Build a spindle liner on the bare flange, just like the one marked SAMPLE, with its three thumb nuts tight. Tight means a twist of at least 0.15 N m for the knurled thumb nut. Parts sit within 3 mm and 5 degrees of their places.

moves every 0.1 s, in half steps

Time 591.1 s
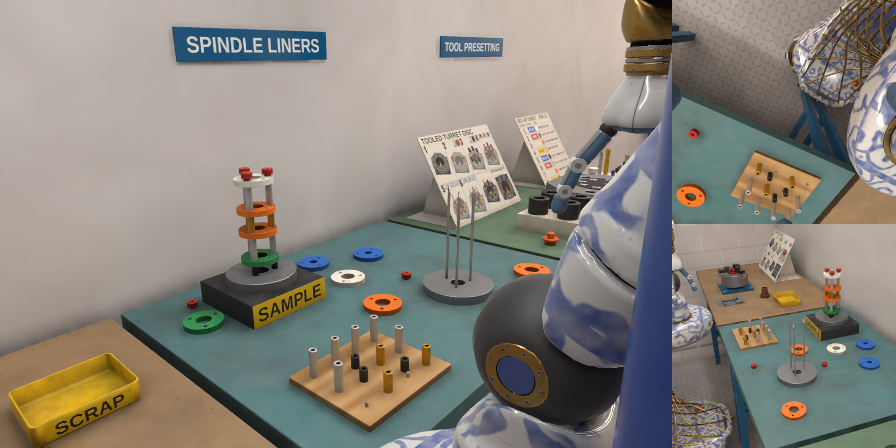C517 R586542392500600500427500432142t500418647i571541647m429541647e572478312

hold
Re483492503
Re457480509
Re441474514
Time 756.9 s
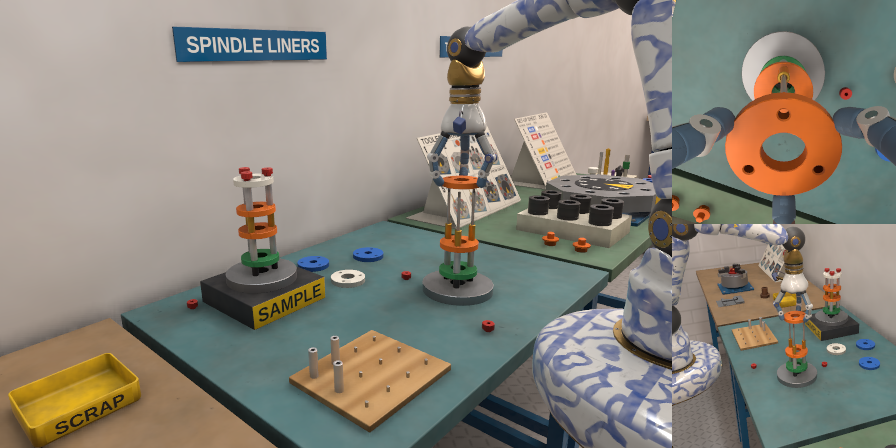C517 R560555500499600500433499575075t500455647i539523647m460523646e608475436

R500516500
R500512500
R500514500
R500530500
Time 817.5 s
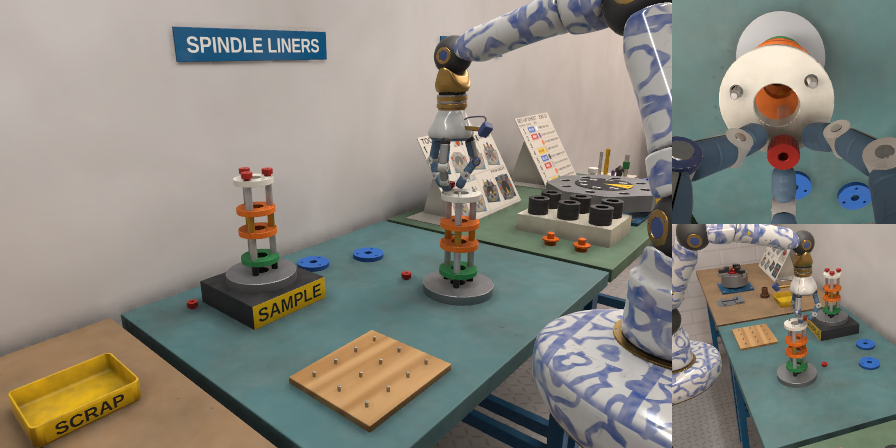C517 R556558505500600500401500484028t500478647i519511647m481511647e611481447

R501500502500388500500
R498500501501388502500
R500500500501388502500
R500500500500388500500
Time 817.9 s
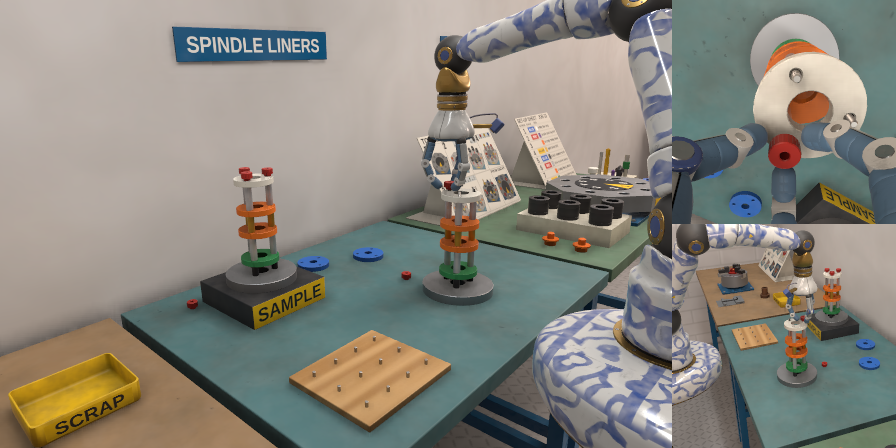C517 R556558506499600500444500417028t500478647i519511647m481511647e615483450

R500500500500388500500e525518527
R500500500500388500500
R501500502500388500500
R500500500500388500500
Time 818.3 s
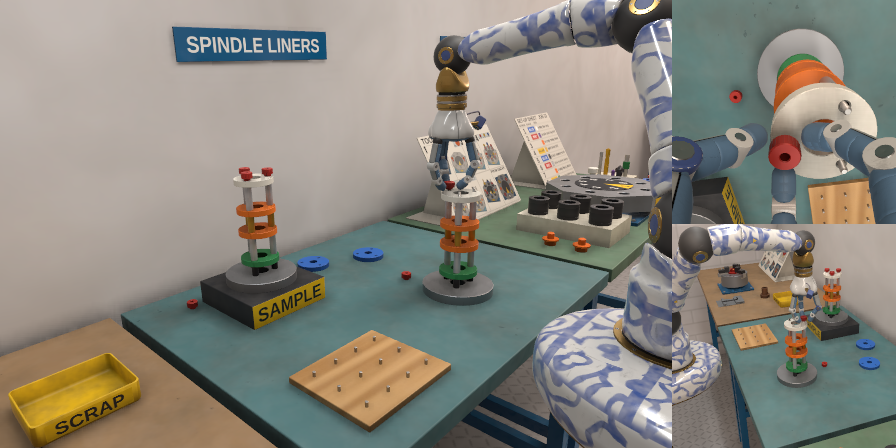C517 R555558506500600500522500402028t500478647i519511647m481511647e620487456

R500500500500396500500
R500500500501432502500
hold
R499500498500496500500
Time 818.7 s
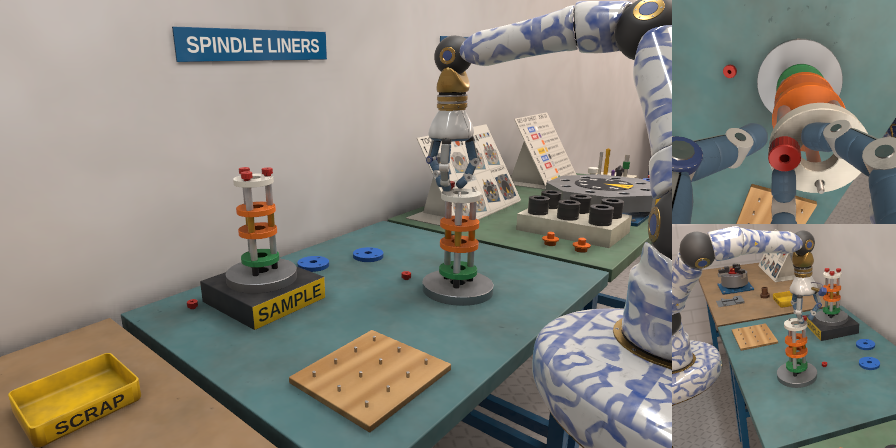C517 R556558506499600500558501419028t500478647i519511647m481511647e622489459

hold
Rt500503500i497498500m503498500
R499498498t500505500i495497500m505497500
R501496497t500505500
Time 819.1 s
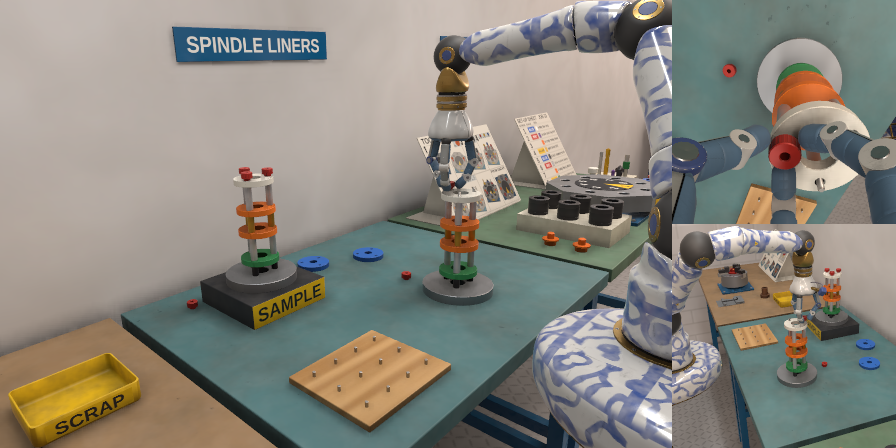C517 R555558505500600500558500419022t500482647i517510647m484509647e622489459

Rt500505500i495497500m505497500
R502498499500508500500t500501500i495497500m505497500
R500498500500546500500t500502499i498499499m502499499
R499500498500586500500t500506497i493497496m507496496
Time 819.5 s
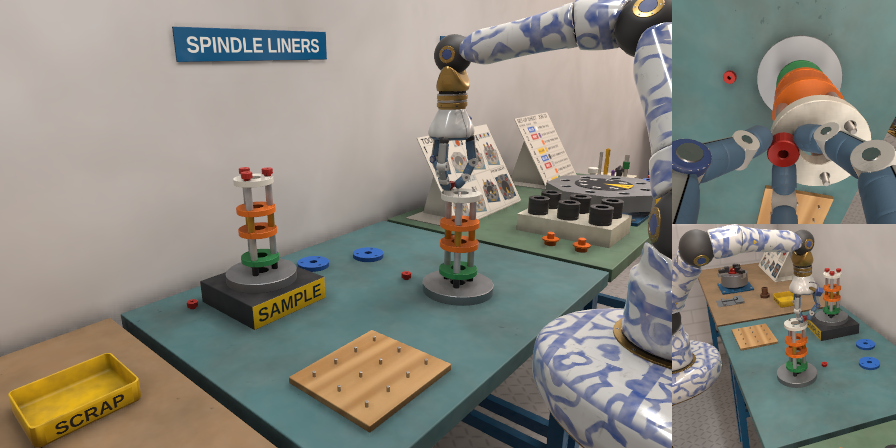C517 R555558505500600500539500408018t500482647i516508648m486509648e622488457

R499500498500608500500t500510495i489495493m511493493e482484481
R500498500500612500500t500511495i486494492m512491492
R500498500500612500500
R500498500500614500500
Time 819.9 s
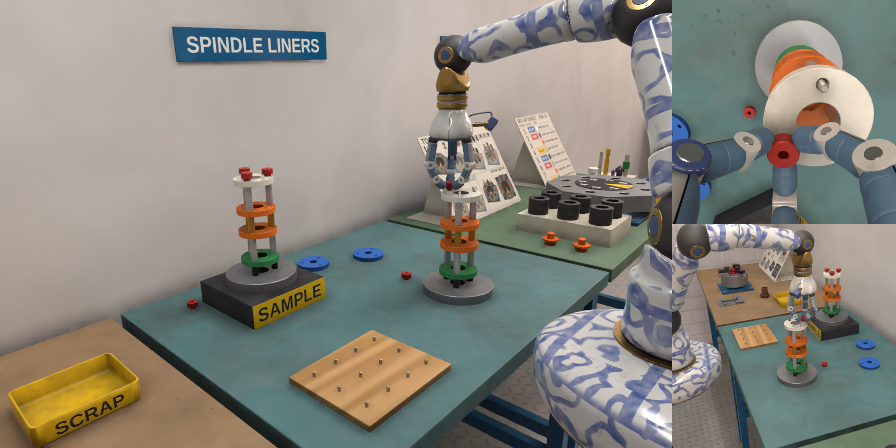C517 R555558505500600500461500408016t500484646i515507646m487508646e617484453

R500498500500614500500i487495494
R500498500500614500500
R499498498497612499500
R499496498498612501500
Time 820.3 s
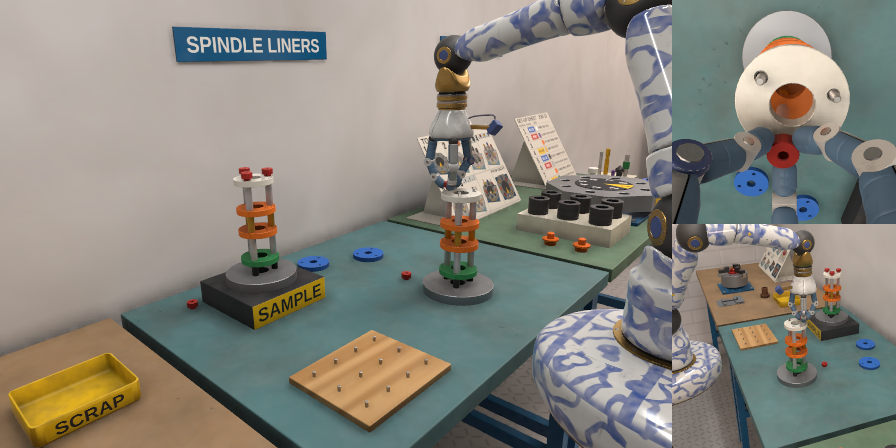C517 R555558505499600500406499466016t500484646i514507646m487508647e612481448

R500498500500612500500
R500498500499614498500e487494489
R500498500499614498500
R500498500500612500500i487496494m512491493
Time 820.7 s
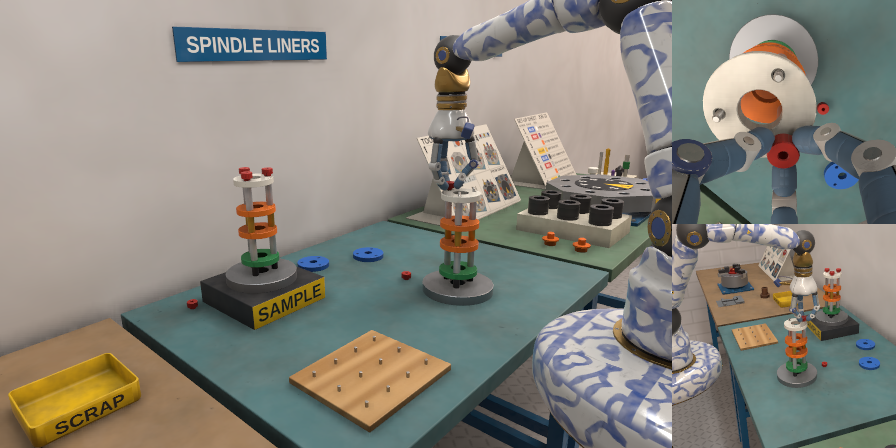C517 R555558505500600500411500546016t500484646i514507646m487508646e609480446

R499496498500612500500
R499496498500612500500
R499498498500612500500
R499498498500614500500
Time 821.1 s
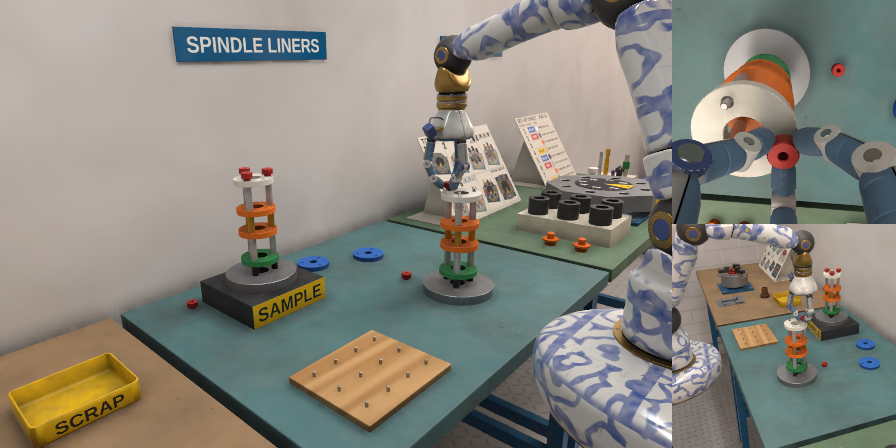C517 R555558505499600500473500596016t500484646i513508646m486508647e605479443

R500496500500614500500
R500496500499612498500e492498493
R501498497499612498500
R501498497500614500500
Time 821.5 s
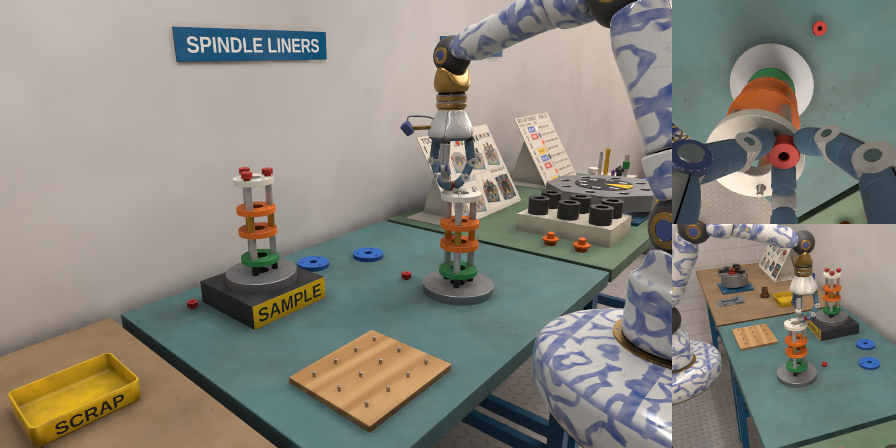C517 R555558505500600500552500586016t500485646i513508647m486508647e603478441

R501496497500614500500
R499496498500614500500
R499496498500612500500t500508496i487494493m513490492
R501496497500612500500
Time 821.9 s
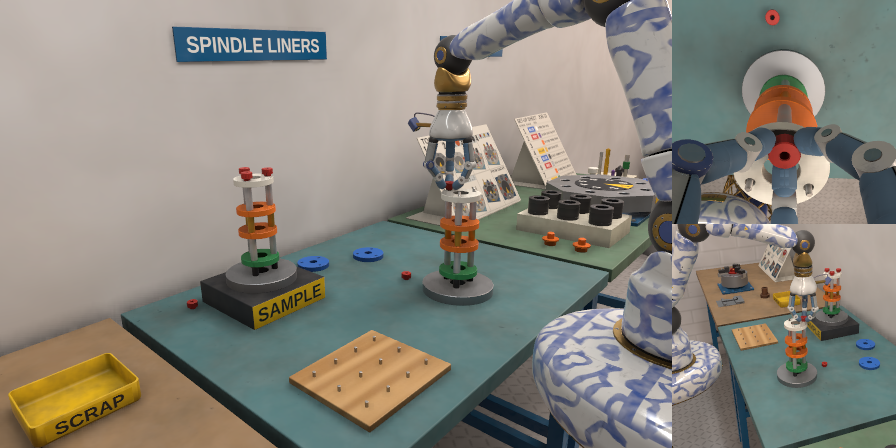C517 R555558505499600500598501521016t500485646i514509647m486508647e600478439

R501498497499612498500
R499496498499614498500e493500495
R499496498500614500500
R499496498500606500500
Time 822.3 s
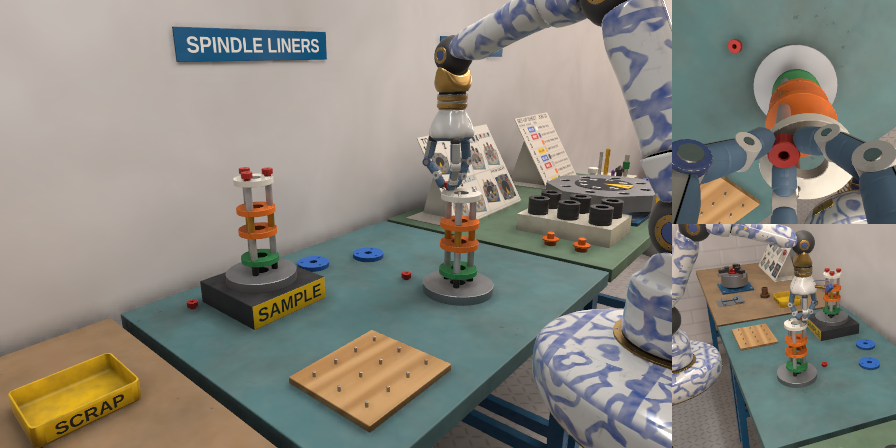C517 R556558505499600500582501442016t500484646i514508647m486508647e598478438

R498496497500568500500
hold
hold
hold
R497496499500494500500t500505498i493498497m506495497
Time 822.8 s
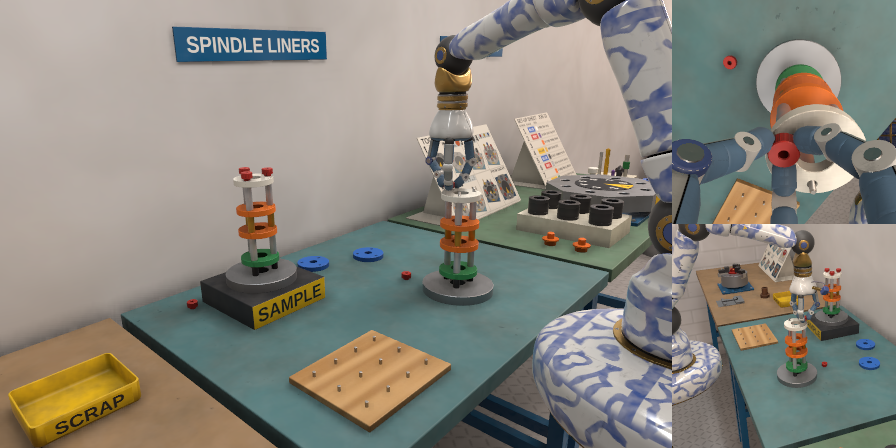C517 R556558505499600500568500427016t500484646i514508647m487508647e597477437

R497496499500482500500t500501500i499500500m500500501
R499496498500446500500t500499500i501500500m499500500
R499498498500410500500t500498500i501500500m499501500
R499500498500390500500t500498499i501500499m498501499
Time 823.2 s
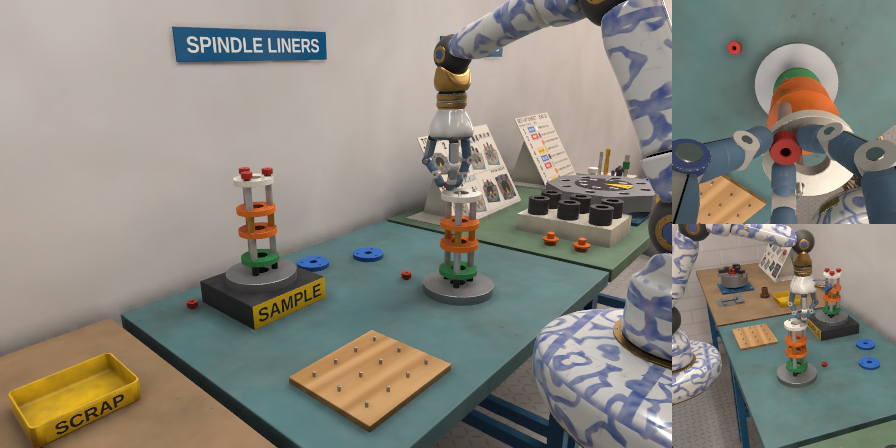C517 R555558505500600500589500455020t500482647i516509648m485508647e597477438

R500500500500386500500t500497499i502501499m497502499
R500500500501388502500t500497500i503501499m497502499e517502509
R500500500501388502500
R503500501500388500500m498501500
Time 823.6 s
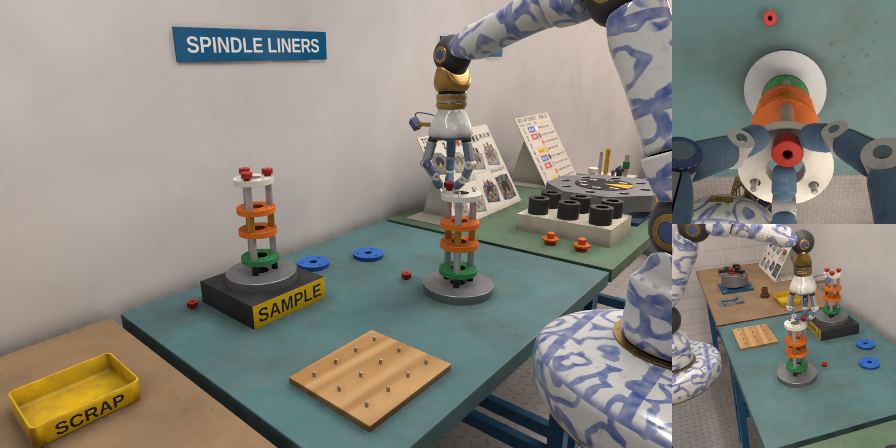C517 R555558505499600500594500535026t500479646i519510647m482510646e600478439

R500500500500388500500t500499500
R500500500500388500500
R500498500500388500500
R500498500500388500500i499500500
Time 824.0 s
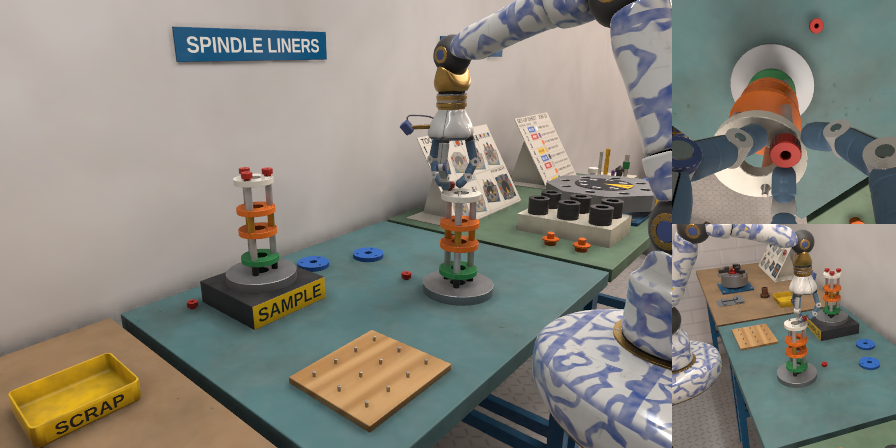C517 R555558505500600500539500592028t500478646i520511647m481511646e602478441

R500500500500388500500e519502512
R502500499498388501500
R503500501498388501500
R500500500501388502500
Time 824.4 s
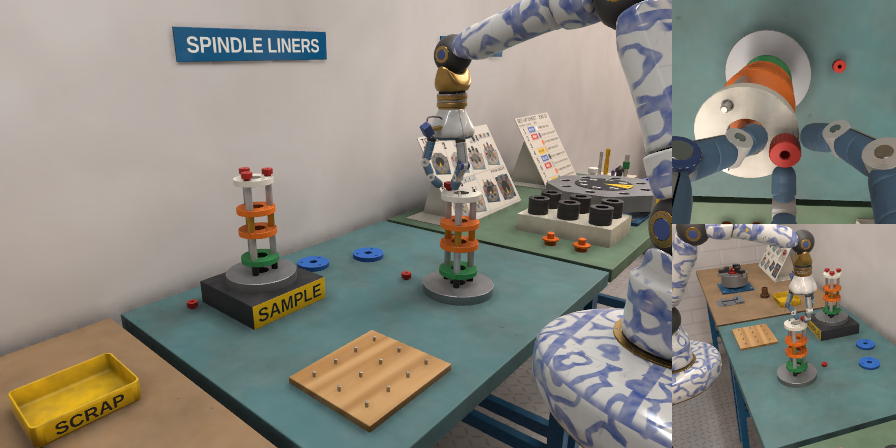C517 R556558505500600500460500592027t500478646i519511647m481511646e606479443

R498500501501388502500
R500500500500388500500
R500500500500388500500
R500500500500388500500e521508516
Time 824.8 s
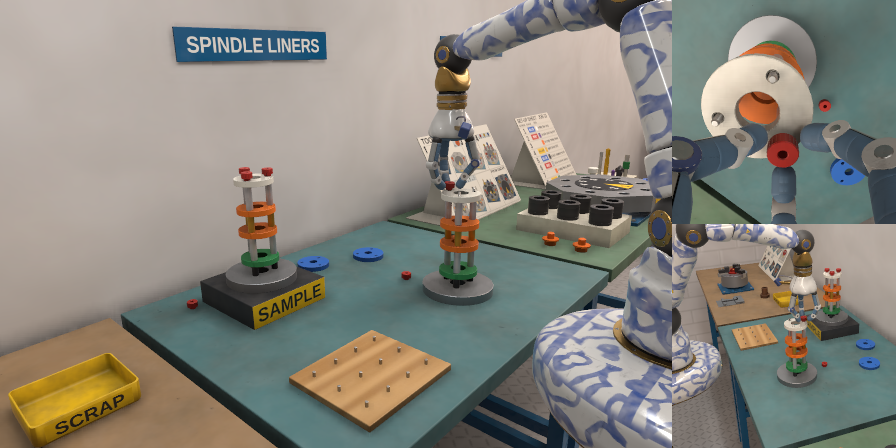C517 R555558505499600500406499534027t500478646i519511647m481511646e608479445

R500500500500388500500
R501500502500388500500
R500500500500388500500
R500498500500388500500
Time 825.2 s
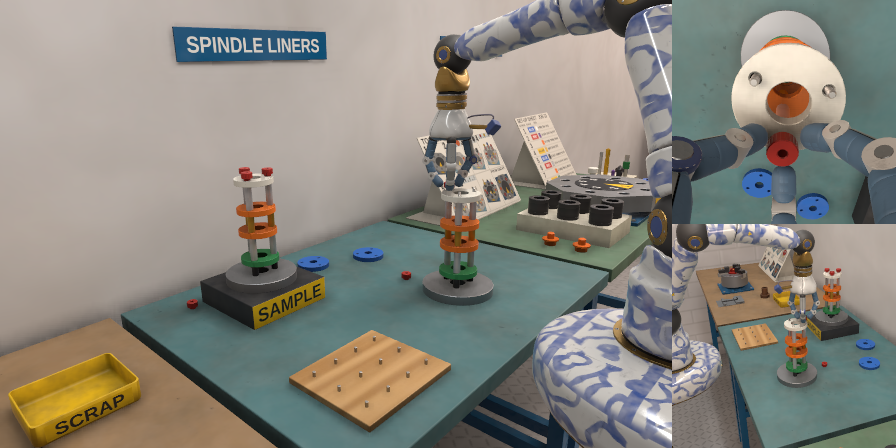C517 R555558505500600500411500455027t500478646i519511647m481511646e612481448

R500500500501388502500e524514521
R500500500501388502500
R502500499500388500500
R500500500500390500500
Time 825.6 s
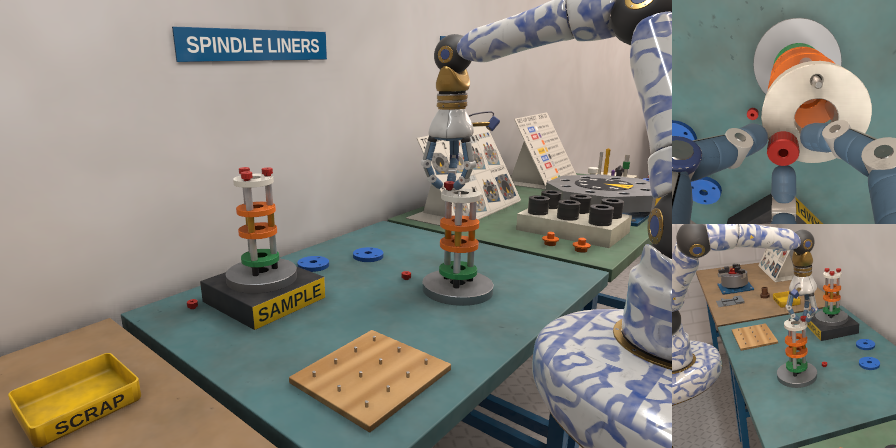C517 R555558505500600500472500404027t500478646i519511647m481511646e617484453

R500500500500390500500
R500500500500388500500e525522527
R500500500501394502500
R500500500501432502500
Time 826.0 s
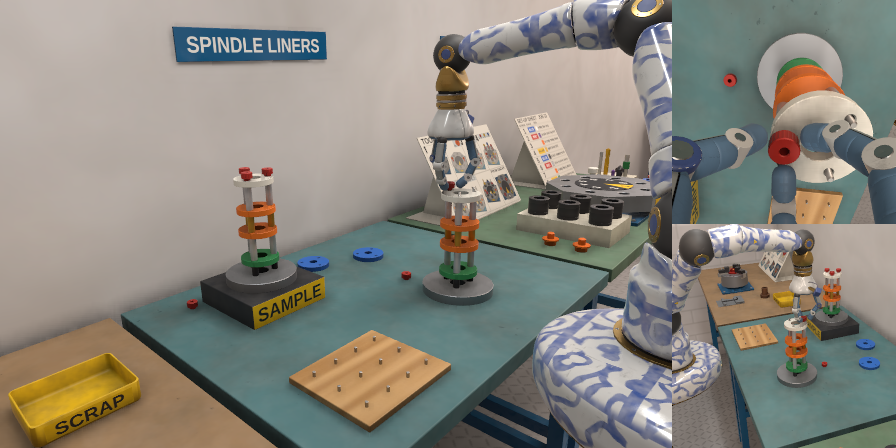C517 R555558505500600500549500413027t500478646i519511647m481511646e622489458

R500500500500474500500
hold
R500500500
Rt500502500i498499500m502499500
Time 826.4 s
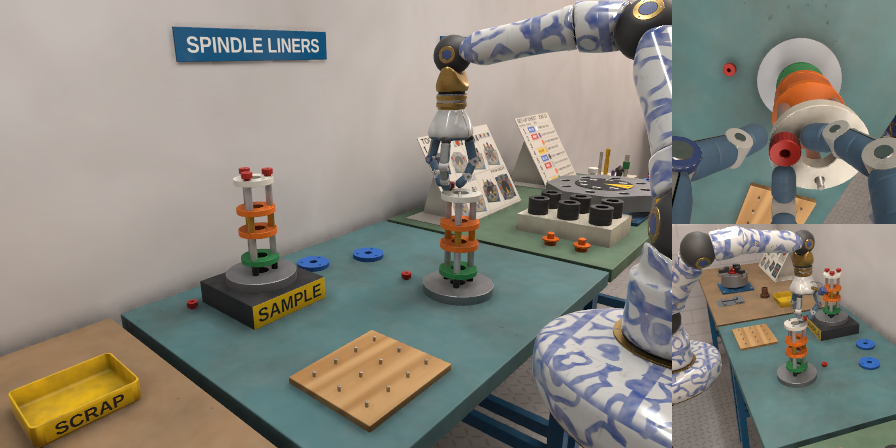C517 R555558505500600500558500419027t500478646i519511647m481511646e622489459

R502500499t500504500i496498500m504498500
Rt500504500
R501502502t500504500i496497500m504498500
R500500500500508500500t500504500i496497500m504498500
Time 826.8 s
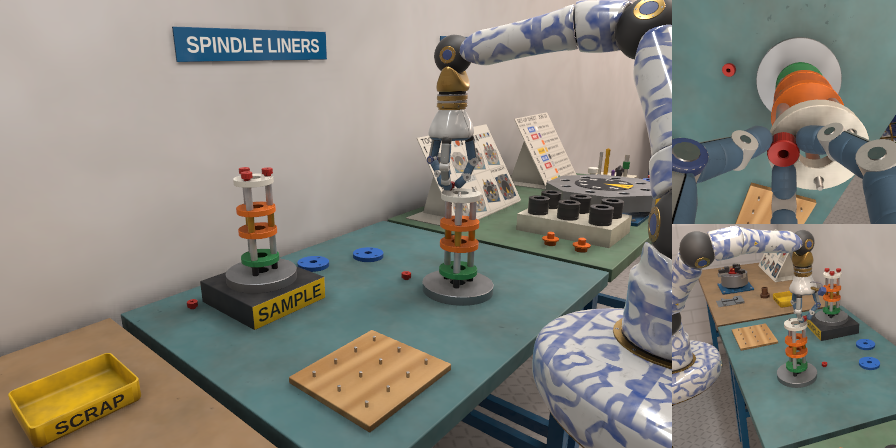C517 R556558505500600500558500419020t500482646i515509647m485509646e622489459

R500500500500546500500t500499500i499500500m500499500
R500500500500586500500t500503498i495497497m505497497
R500500500500608500500t500507496i490495494m509494494
R500500500500614500500t500510495i488493493m512492493
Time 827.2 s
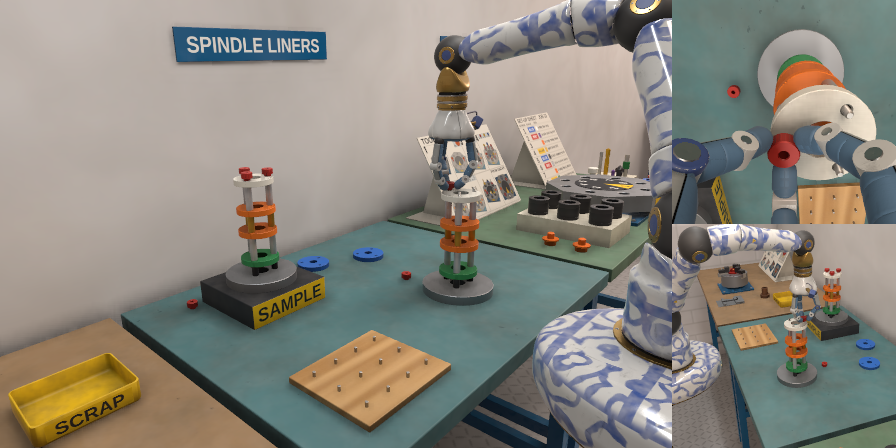C517 R555558505499600500510500401017t500483646i514508646m486509646e619486455

R500498500500614500500i488495494m511493494
R500498500499612498500e480488482
R500498500499612498500
R500496500500614500500m510493495
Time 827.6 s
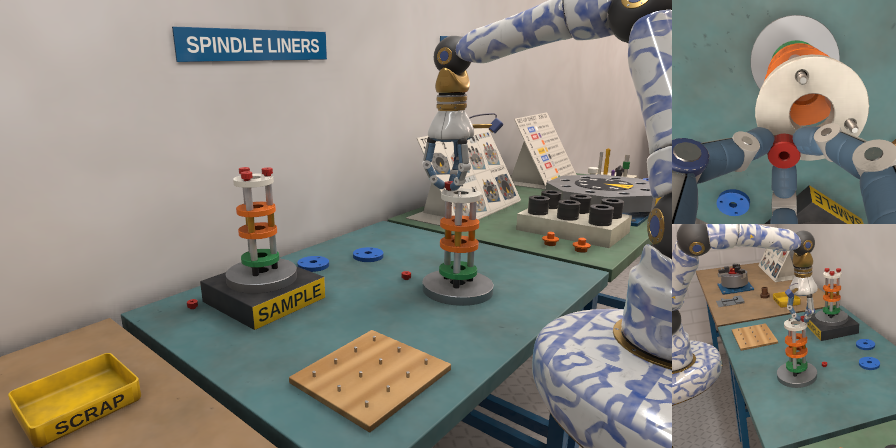C517 R555558505500600500434500424016t500484645i514508646m486508646e615483451

R500496500500614500500t500508497
R500498500500612500500
R500498500500612500500
R499498498500614500500e486494487
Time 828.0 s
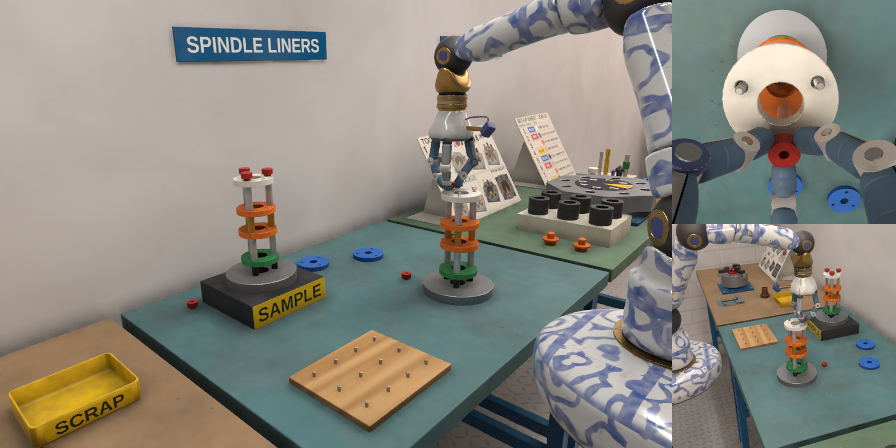C517 R556558505499600500400499496016t500483646i514508646m486508646e610480446

R500498500499614498500
R500498500499612498500
R500498500500612500500
R500498500500612500500
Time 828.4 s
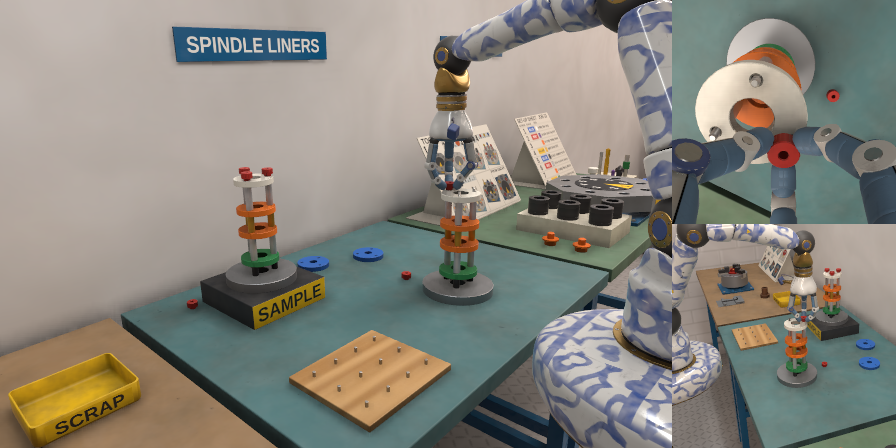C517 R556558505500600500429500571016t500483646i514508646m486508646e607479444

R500498500500614500500
R499498498500612500500
R499496498500614500500
R500498500500614500500e492496493
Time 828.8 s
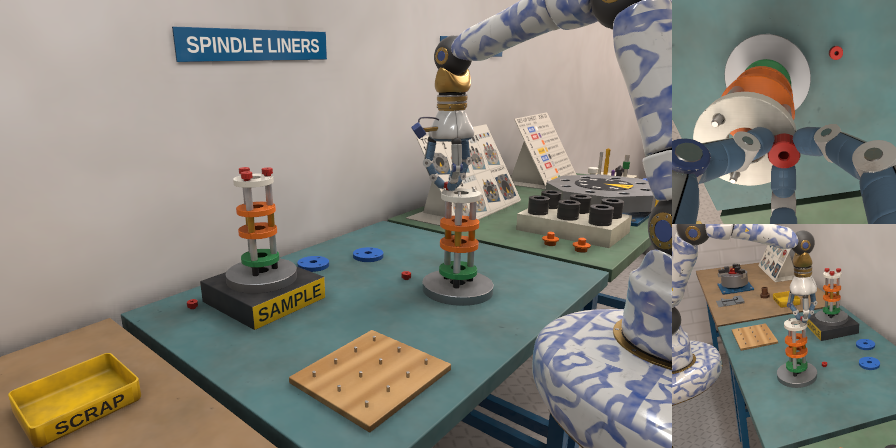C517 R556558505499600500503500600016t500484646i514508646m486508646e603479442

R500498500500612500500
R500498500500612500500
R500498500499614498500
R499496498500614500500
